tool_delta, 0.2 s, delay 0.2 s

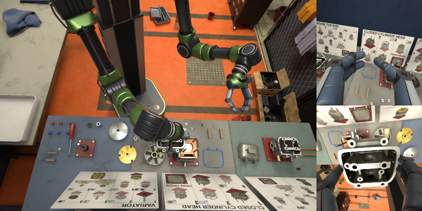R 84 735 180, 9 99 5, -100 9 -1, 111, tips 0 -64 146, 12 65 147, -12 64 147. L 377 694 301, 11 41 -90, -99 1 -12, 18, tips 0 18 146, 12 -17 147, -12 -17 146. Base. Camera 1080, 4 91 41, 100 -4 0

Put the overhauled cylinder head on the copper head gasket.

R511407504491501502485t500534502i500472502m500473502 L500499500500500500499t500500500i500500500m500500500 B500500500
